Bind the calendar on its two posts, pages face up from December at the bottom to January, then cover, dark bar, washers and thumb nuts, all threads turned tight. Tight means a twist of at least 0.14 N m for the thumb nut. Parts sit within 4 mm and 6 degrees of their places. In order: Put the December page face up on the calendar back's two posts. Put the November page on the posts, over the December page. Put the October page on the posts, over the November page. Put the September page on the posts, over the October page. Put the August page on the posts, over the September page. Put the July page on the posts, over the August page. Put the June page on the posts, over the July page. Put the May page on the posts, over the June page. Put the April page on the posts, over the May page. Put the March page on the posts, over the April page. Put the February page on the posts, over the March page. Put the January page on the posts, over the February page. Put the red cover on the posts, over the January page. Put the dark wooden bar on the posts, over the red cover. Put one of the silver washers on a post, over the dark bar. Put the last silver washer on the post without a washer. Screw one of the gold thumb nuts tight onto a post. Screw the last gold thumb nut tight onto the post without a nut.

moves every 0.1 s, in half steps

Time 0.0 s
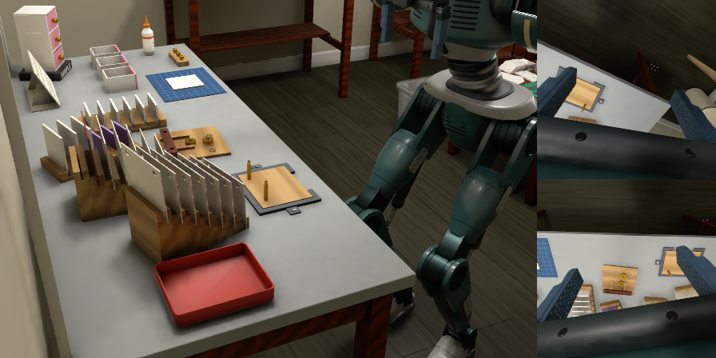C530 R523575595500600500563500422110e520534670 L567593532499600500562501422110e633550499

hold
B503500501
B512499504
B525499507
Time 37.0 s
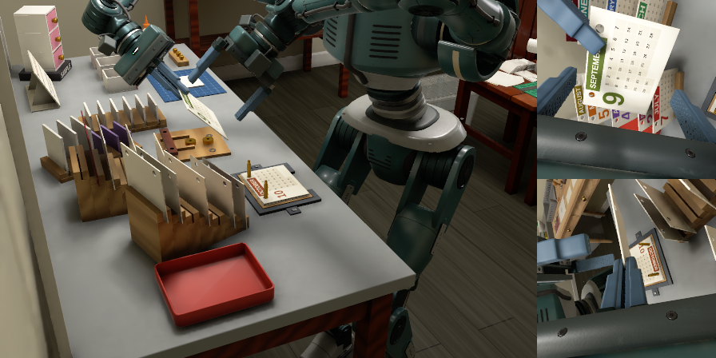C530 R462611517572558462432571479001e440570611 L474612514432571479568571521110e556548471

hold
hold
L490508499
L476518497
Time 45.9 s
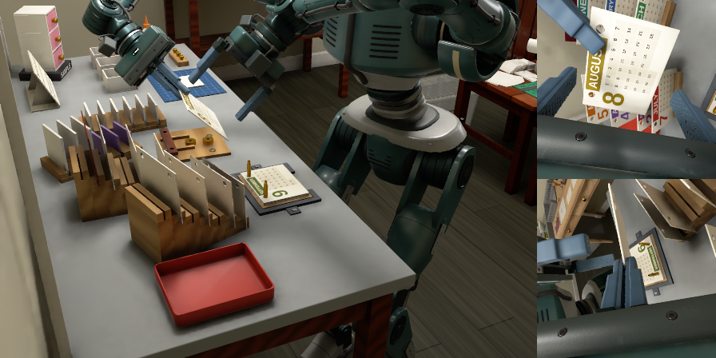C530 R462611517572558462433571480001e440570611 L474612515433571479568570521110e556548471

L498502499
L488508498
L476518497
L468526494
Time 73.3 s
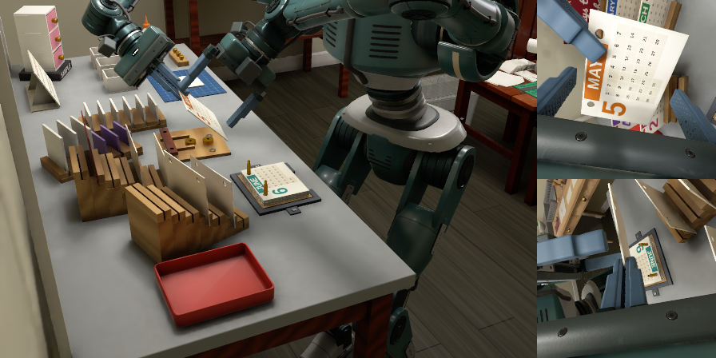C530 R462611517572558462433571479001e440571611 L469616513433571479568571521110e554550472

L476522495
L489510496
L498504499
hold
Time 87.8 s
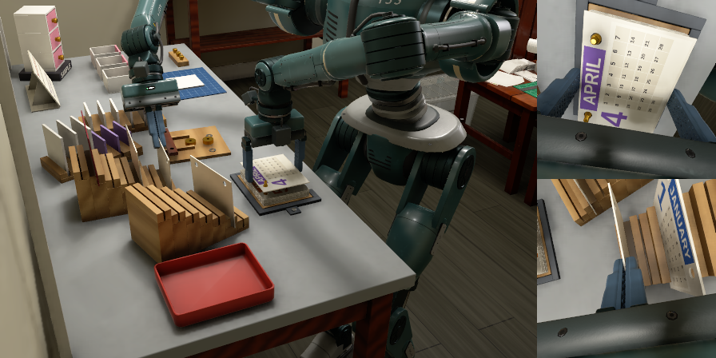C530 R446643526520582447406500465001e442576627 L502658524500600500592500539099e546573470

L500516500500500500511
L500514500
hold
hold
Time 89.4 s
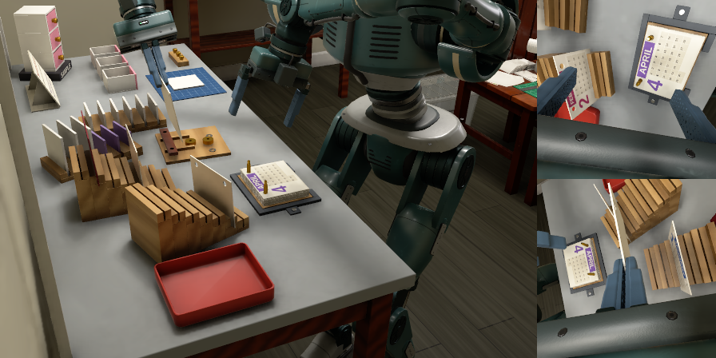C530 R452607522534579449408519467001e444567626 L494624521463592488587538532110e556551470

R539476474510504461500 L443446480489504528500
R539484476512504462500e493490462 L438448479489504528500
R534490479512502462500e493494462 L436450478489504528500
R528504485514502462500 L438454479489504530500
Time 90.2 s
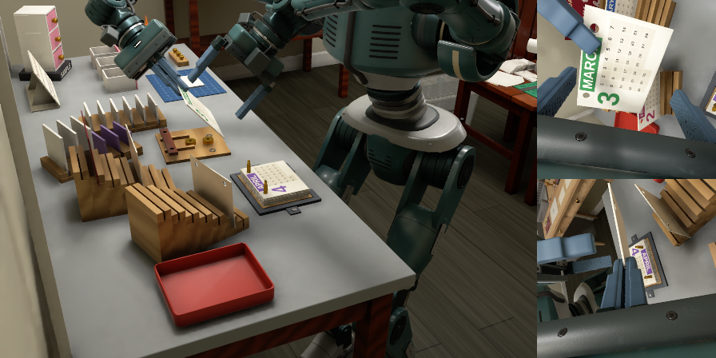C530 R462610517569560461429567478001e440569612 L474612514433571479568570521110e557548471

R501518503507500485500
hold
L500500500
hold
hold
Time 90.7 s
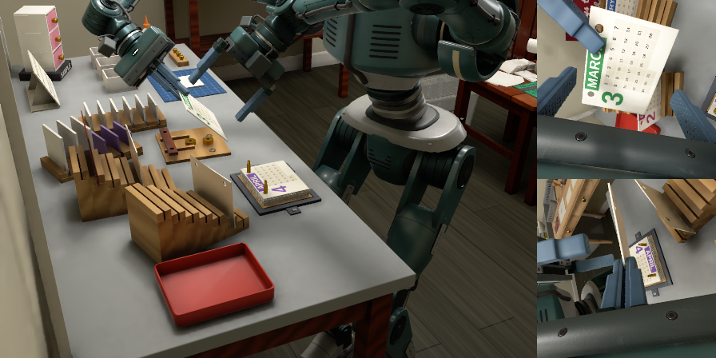C530 R462611517572558462432571479001e440571611 L474612514432570479567571521110e556548471

L488508498
L476516495
L466526494498502499500
L465528491
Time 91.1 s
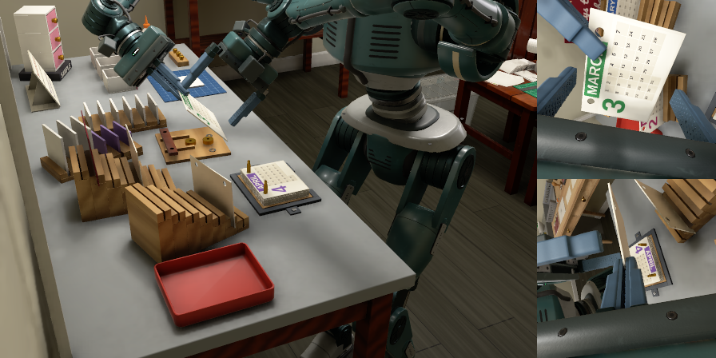C530 R462611517572558462432571479001e440571611 L470615513432571479568571520110e554550472

L475522494
L489512496
L496504499
hold
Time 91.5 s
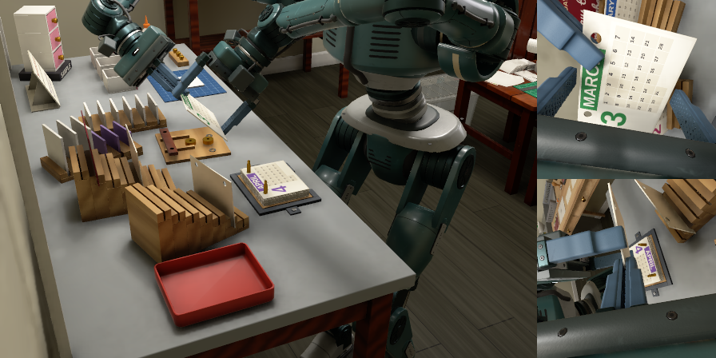C530 R462611517572558462432570479001e440571611 L467618513432571479568571519110e551553473

hold
L502500501500500500485
hold
hold
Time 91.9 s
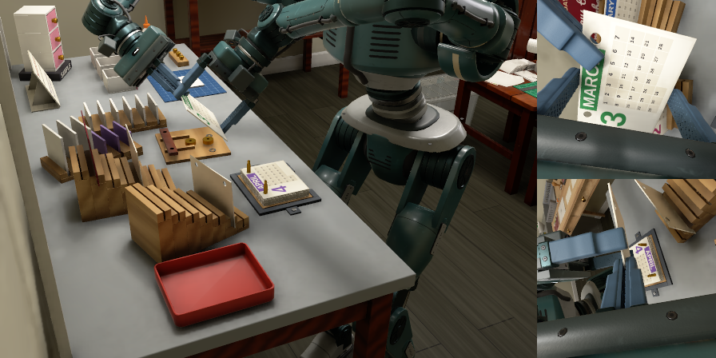C530 R462611517572558462432570479001e440571611 L467618513432571479568571519103e551553473

hold
hold
L500500500500500500494
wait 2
R500500500500500500515
hold
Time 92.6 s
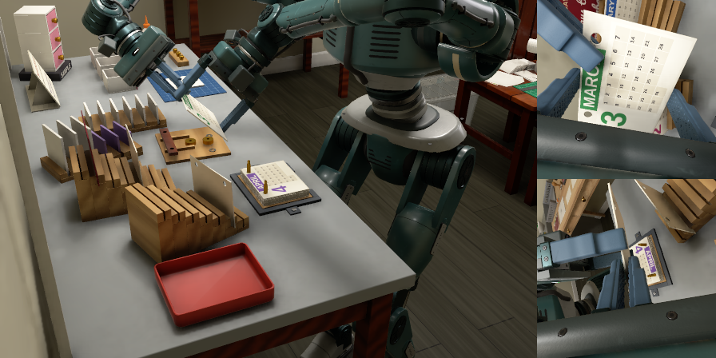C530 R462611517572558462432571479012e440571611 L467618513432570479568571519099e551553473

hold
hold
R492494506
R477480514
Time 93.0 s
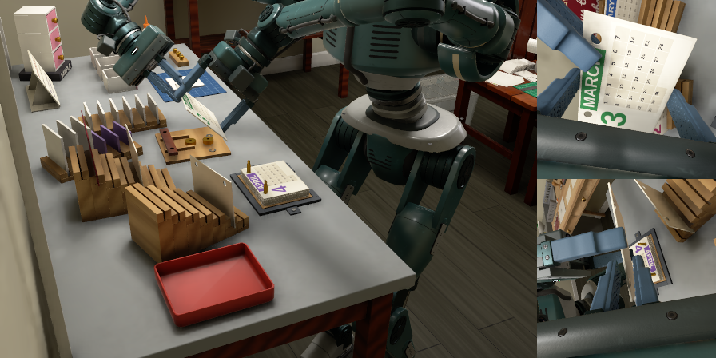C530 R461611518572558462432571479016e440571611 L467618513432570479568571519099e551553473

R468462515496498505500
R473444513489494515500
R487450500484490524500 L510504503501498496500
R502476486480488530500 L526514512505498489500
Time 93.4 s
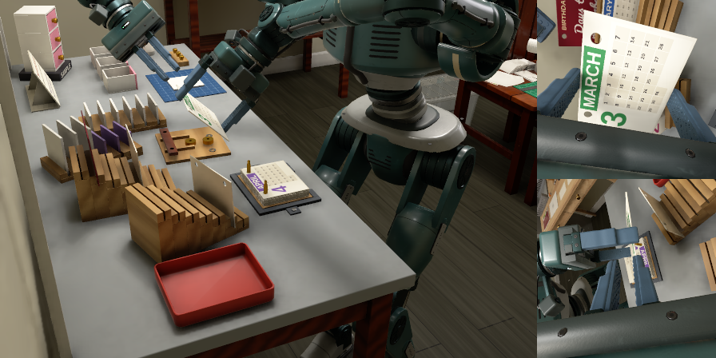C530 R456601519567563460425560470016e441568614 L468619513434572479569570520099e551553473

R515512473482486532500e502486492 L550526522508498480500
R522540463482484532500e500492481 L570538530513496471500
R526558458482482532500e498498474 L585544537515494465500
R526566458482482532500 L588546540514494462500
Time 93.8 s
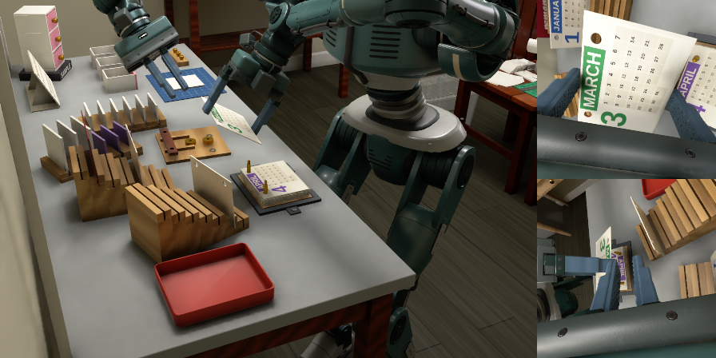C530 R461610511556572458419536454016e441566610 L483627520451586485581552528099e552553472

R526566458484484533500 L591546538514496460500
R526564458486484533500 L590546540514496460500e494512500
R524564462487482534500 L583548536514494460500
R518568468487480534500 L572556531514492462500
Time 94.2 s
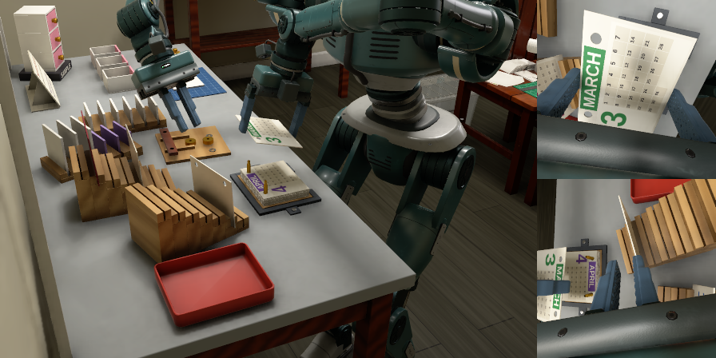C530 R466623503543579457420511441016e440567603 L501637528477597493590524535099e550556472

R511558478489484528500 L554564523513494464500
R503538490493490517500 L532570512511494466500
R501516498498496508500 L513560506508496473500
R499506502 L503536503505498485500
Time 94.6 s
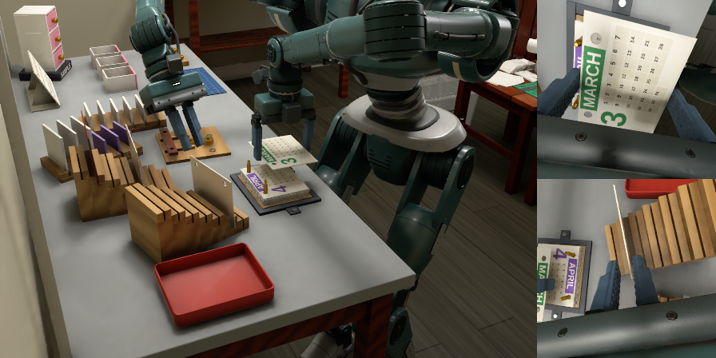C530 R467630501537582456423500436016e440568599 L506650530499600499592501540099e546566472

L502514501
L500504500
R498500499
hold
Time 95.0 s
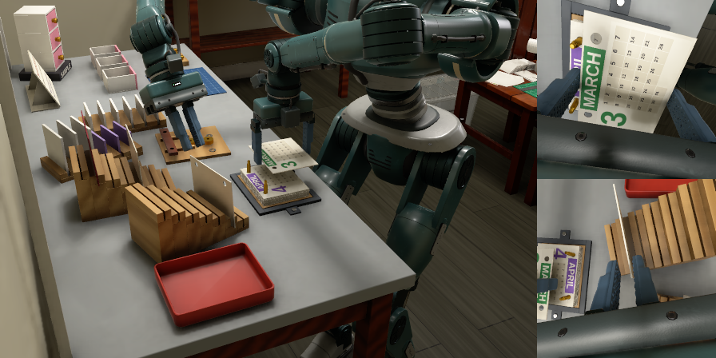C530 R467630501537582456423500436016e440568599 L507651530500600500592500540099e545568472

hold
R509516492e501496490 L491504487
R515534484 L481508473
R519542479 L477510466
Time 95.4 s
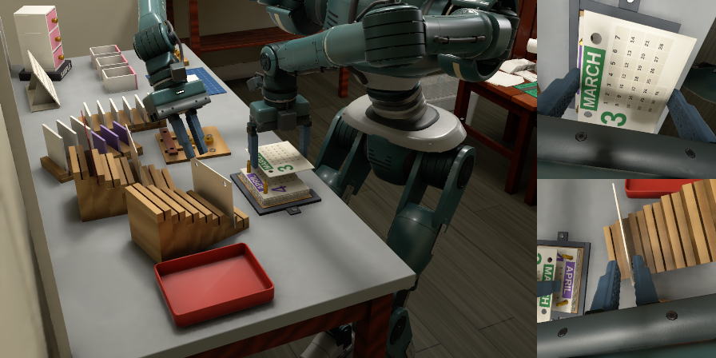C530 R469635499537582456423500436016e440568596 L504652527500600500592500540099e546569471

R519540481 L480510471
R514526488 L488510484
R508514496500500500484 L497512495
R503504499 L500518500
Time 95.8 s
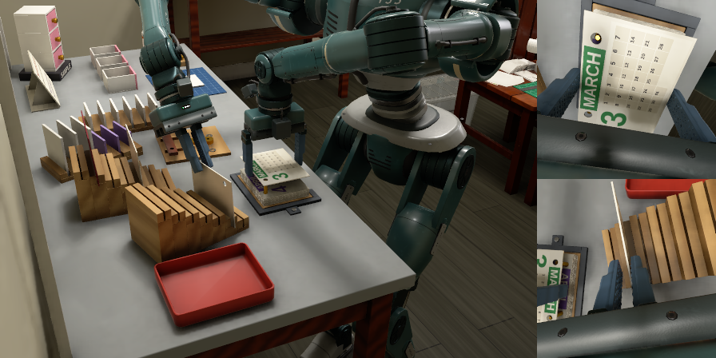C530 R471640497537582456423501436008e440570592 L502654524500600500592501540099e546571470

L499522502
L500518500
L500510500
L500504500
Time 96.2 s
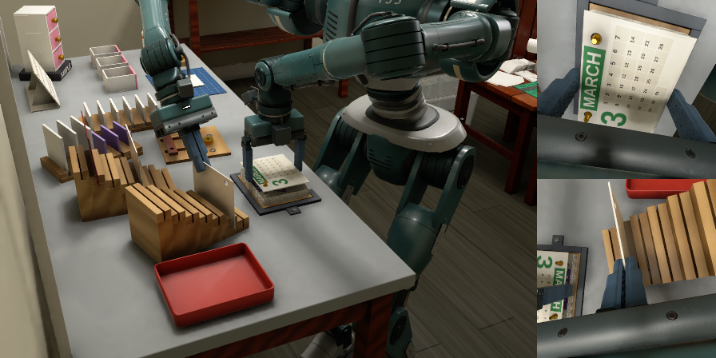C530 R472640497537582456423501436001e440571592 L502658524500600499592501540099e546573471

hold
hold
L500508500
L500512500500500500511
L500510500
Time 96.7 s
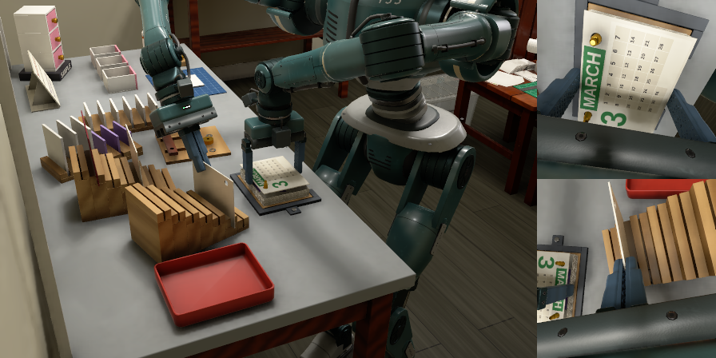C530 R472640497537582456423501436001e440571592 L502659524500600499592501540099e545574471

hold
hold
R500498500 L500496500
R500490500 L500480500
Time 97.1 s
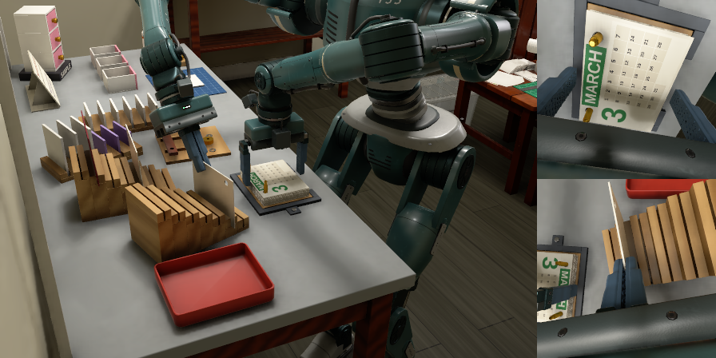C530 R472640497537582456423501436001e440570592 L502659524500600499592501540110e545574471

R500474500 L500458500
R500448500 L498438499498502506500
R498424499 L496426499496502513500e520444498
R500404500 L494424498494504521500
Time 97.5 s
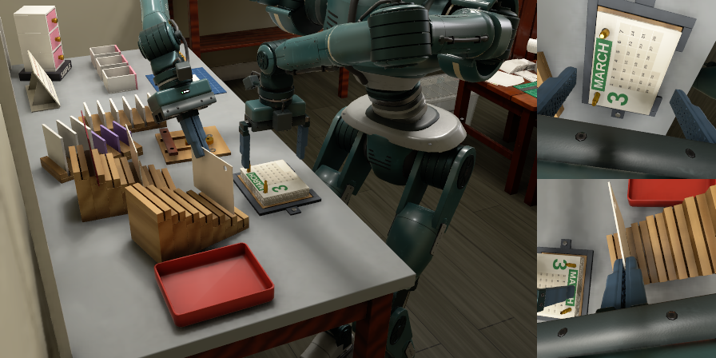C530 R471630497537582456423500436001e441567594 L502648524495600498592505539110e548566470

R499396502499502497500 L492426498492504525500
R496404507500504494500e509464519 L489430496492504525500
R494424513504506489500 L485434495490504524500
R489452522508510481500 L475438492490504526500
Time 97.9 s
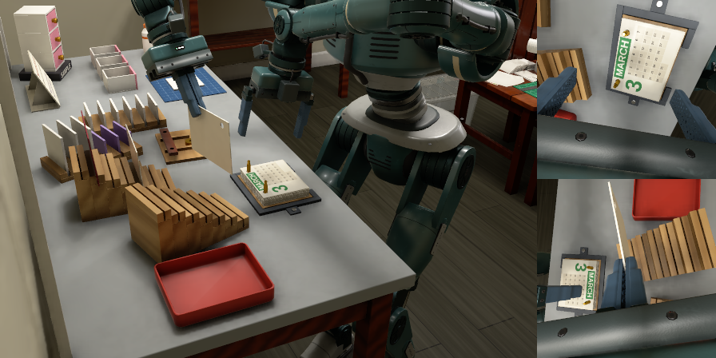C530 R471611498539581456422504438001e442560598 L500633523477597493590524535110e554555469

R485474529510516474500 L468442488492502527500
R482490536512518468500 L459446485492502525500
R482496538513518466500 L451448483490504524500
R481500540514518467500 L445452483490504526500
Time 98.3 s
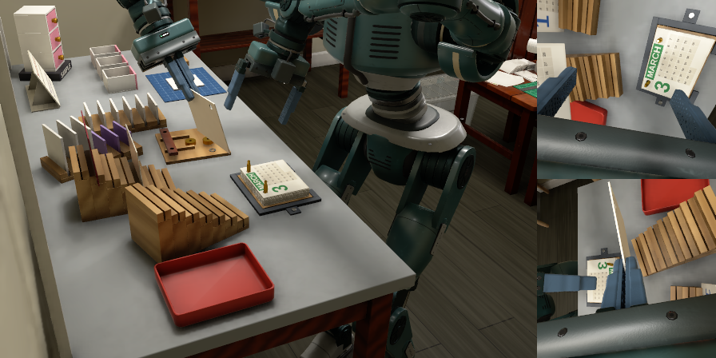C530 R467607505550575457418526449001e441563605 L492621520460591487585542531110e557550470

R481502540516516467500 L441452482490504526500
R482500538518516468500 L441454480490504526500
R482502538518516468500 L441458480490504526500e501484509
R484506533520514469500 L451476483490502526500
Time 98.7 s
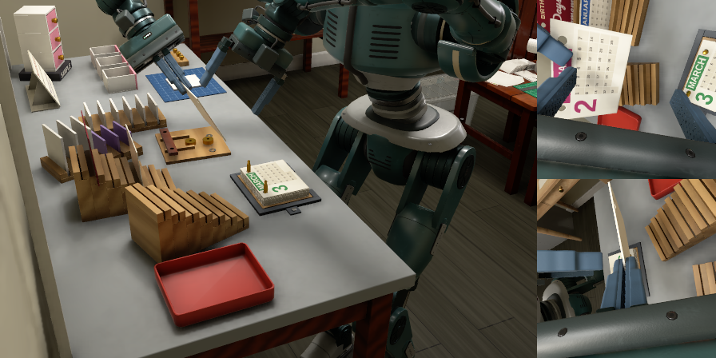C530 R463607513562567459421550464001e440567611 L479611516443580482576560525110e558547471

R487514527520512469500 L464496489490502524500
R495520515519512472500 L481508494494502519500
R500524506515510478500 L492512500497502510500
R502516501509504486500
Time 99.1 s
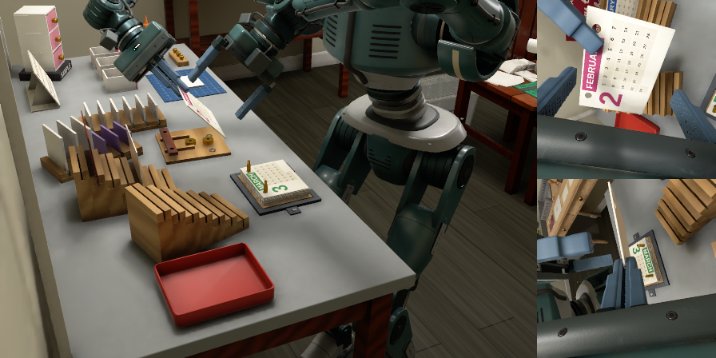C530 R462610517571559462431569478001e440571612 L474612514433571479568570521110e557548471

R500508500504502495500 L500504500
hold
hold
hold
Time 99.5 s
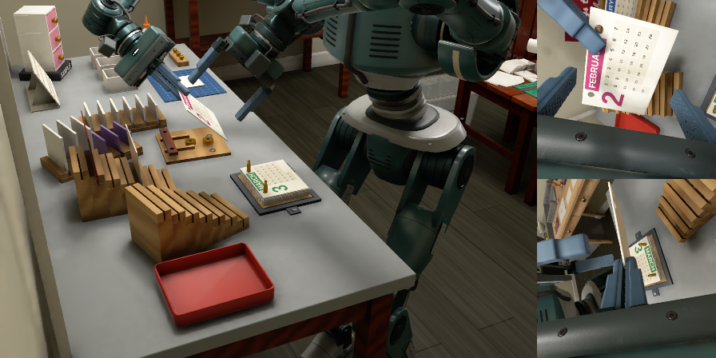C530 R462611517572558462432571479001e440571611 L474612515433571479568570521110e556548471

hold
L489508496
L476518495
L466526494500502500500
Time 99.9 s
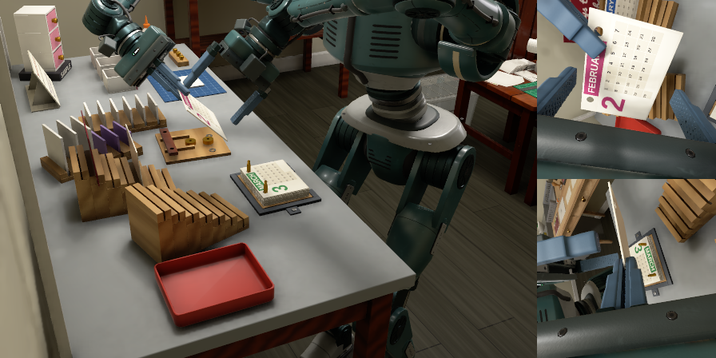C530 R462611517572558462432571479001e440571611 L472614514433571479568570521110e555549472

R500500500 L465528491
L477522493
L489512496
hold
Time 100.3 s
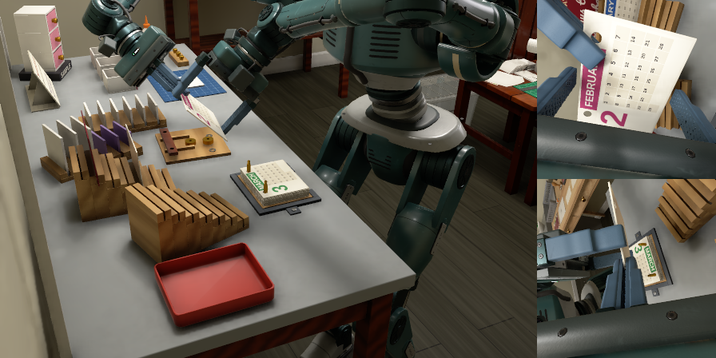C530 R462611517572558462432571479001e440571611 L467618513433571480568570520110e552553472

hold
L500500500500500500485
hold
hold
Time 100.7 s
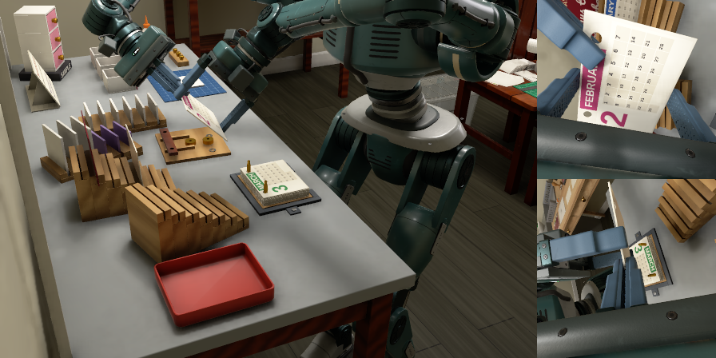C530 R462611517572558462432571479001e440571611 L467618513433571480568570520100e552553472

hold
hold
L500500500500500500494
hold
hold
R500500500500500500515
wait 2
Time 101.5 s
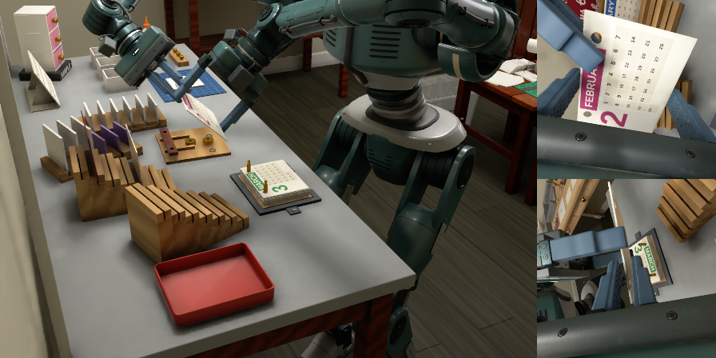C530 R462611517572558462432571479016e440571611 L467618513433571480568570520099e552553472

hold
R492492504
R477480514
R468460515496500507500e505482512
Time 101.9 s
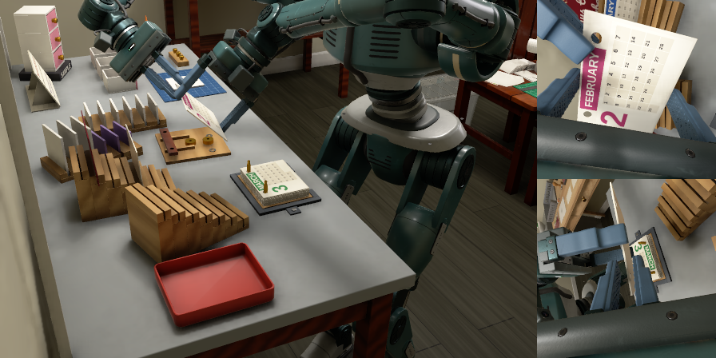C530 R460610518572558462432571479016e440571612 L467618512433571480568570520099e552553472

R469442511491500516500e509470519
R470448510487500527500 L511492505501500496500
R461478511486500533500 L531482514504498487500
R449516516484500537500 L552490522510496476500
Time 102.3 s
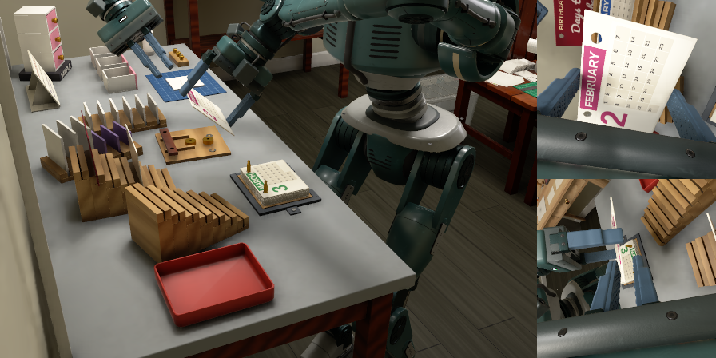C530 R451601521559568456420553473016e441566617 L471616514437575481572566522099e553552472

R436542518486498538500 L565520528512496468500
R431554521488498538500 L572550531513496464500e498504499
R426558521488498538500 L575568534516494463500
R435562522488496538500 L578574532514494460500
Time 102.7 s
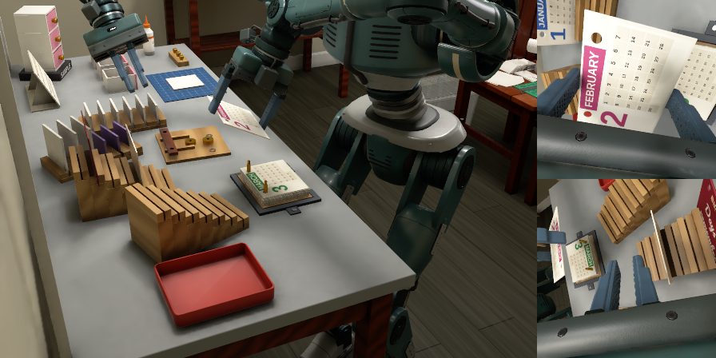C530 R437612525540577450409526468016e442569623 L486627521459590488585543531099e553552472

R447566515490496539500 L577574534514494460500
R466566508493496536500 L578572532514494462500
R482562503495498530500e504508516 L577572534514494462500
R494542500498498520500 L565570528511494464500
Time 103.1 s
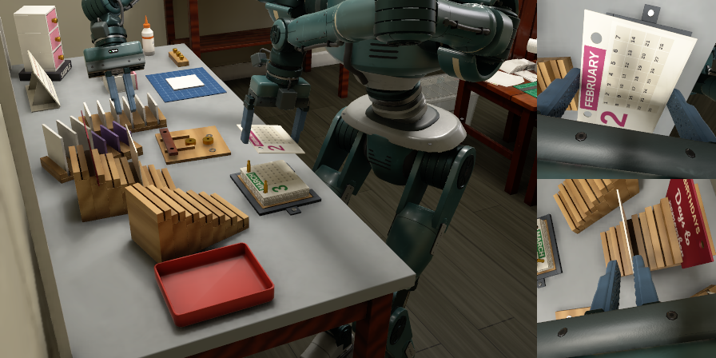C530 R431625527522581446406503465016e443573627 L502642528486599496592515537099e549560472

R498520499499500510500 L546570520511494466500
R498506499 L526554510508496475500
L511526504
hold
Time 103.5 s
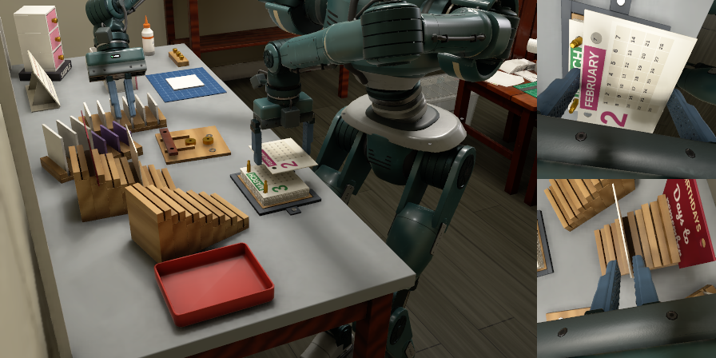C530 R430627527520582446406500465016e443573628 L507651530500600500592500540099e545568472

hold
hold
R505516489 L490504486
R511532478 L481508473
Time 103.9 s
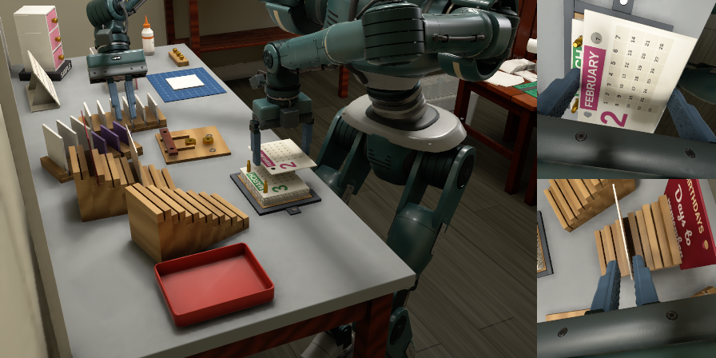C530 R431627526520582446406500465016e443573627 L506651529500600500592501540099e545568472

R513542473 L477512468
R511538476 L481510473
R509528484 L488510484
R505514491499500502484 L497512495
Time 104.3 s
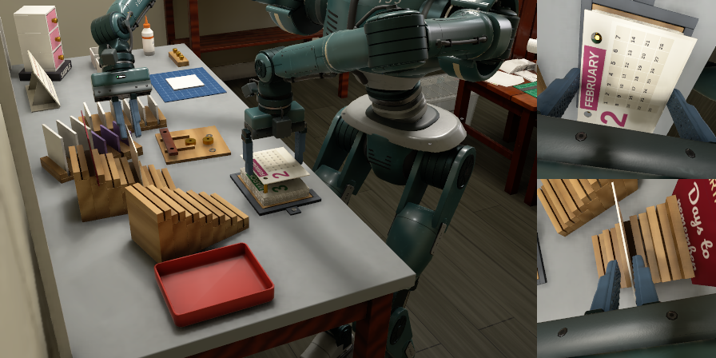C530 R433636521520582446406501465016e441574622 L502654524500600500592500540099e547570470

L500518500
L500522500
L500518500
L500510500
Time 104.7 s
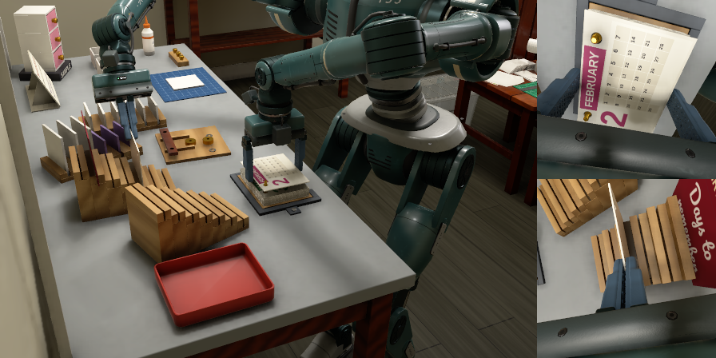C530 R433636521520582446406500465002e441574622 L502657524500600500592500540099e546572470

L500504500
hold
hold
L500504500
L500506500500500500511
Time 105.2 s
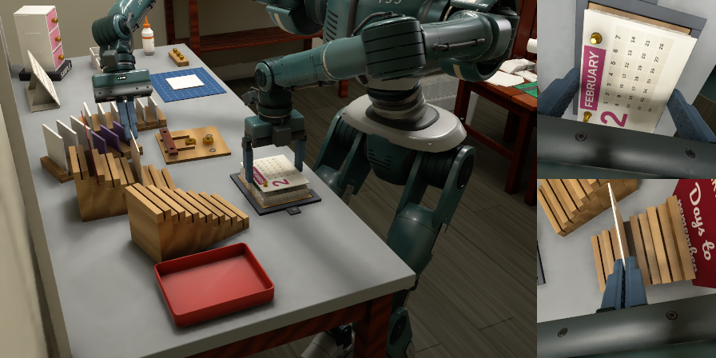C530 R433636521520582446406500465001e441574622 L502658524500600500592501540099e546573470

R500500500 L499506502
hold
hold
R500498500 L501496498
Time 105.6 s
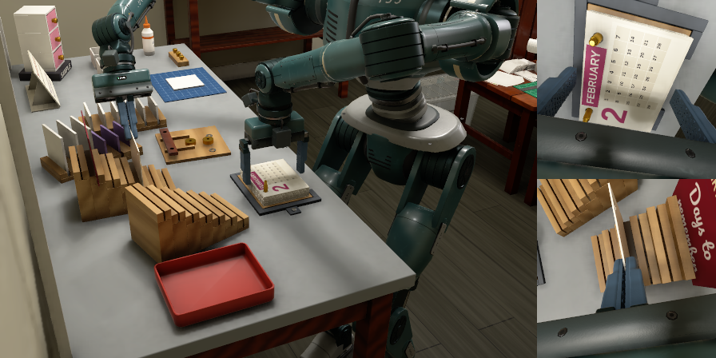C530 R433636521520582446406500465001e441574622 L502659524500600500592501540110e545573471

R500490500 L501478498
R500476500 L500456500e509468499
R500450500 L498434499498500508500
R500426500 L494420498495502517500
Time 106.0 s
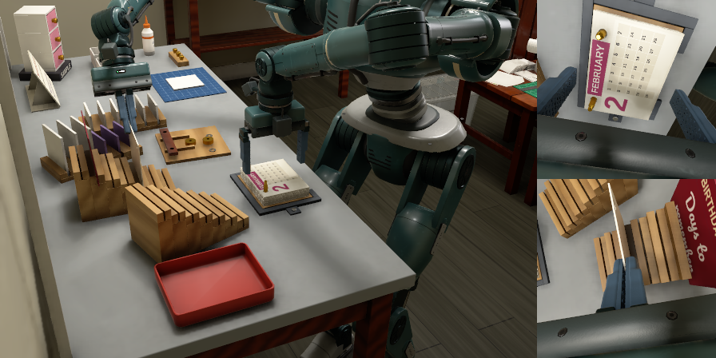C530 R433632521520582446406500465001e441573623 L502653524499600500592501540110e547568470

R504408499501500498500e506470502 L492416498492504525500
R509406497502500492500e505470497 L490418497491504529500
R525426495503502484500e502476492 L483420495489504530500
R540452493504502474500e500488492 L471424491489504530500
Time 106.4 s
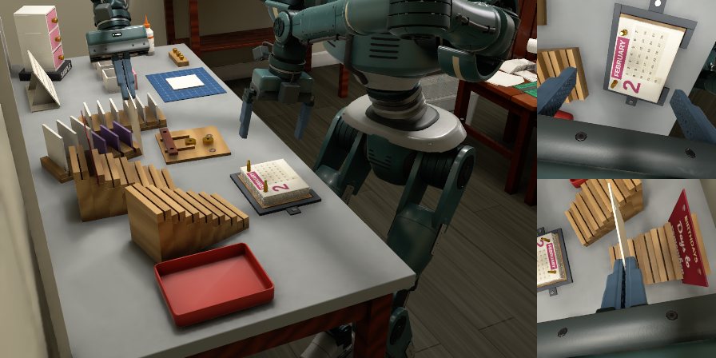C530 R436613520524581447406505466001e442568623 L500633523478597493590523537110e554555469

R550476493506502466500e498496487 L460432486489506530500
R555488490507504463500e496498480 L451438483489506530500
R560492489510504461500 L441442480489504530500
R561492492512502462500 L433444479489504530500
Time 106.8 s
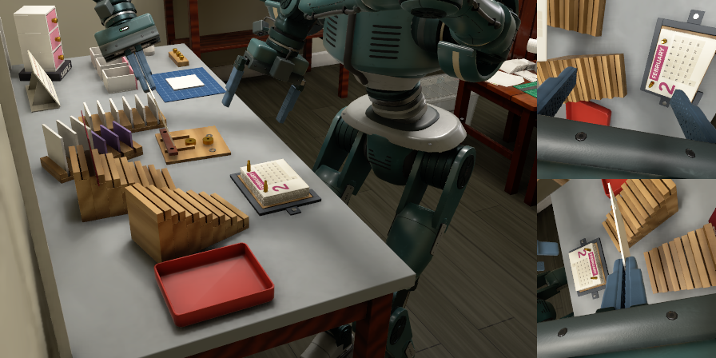C530 R445609519540577450409527468001e442567619 L492621520460591487585542531110e557548470

R559490491512502462500 L429446478489504530500
R557492491514502462500 L431450479489504530500
R550500493516500461500 L445474481489504530500
R539510495516500463500 L462502486489504528500e492502504
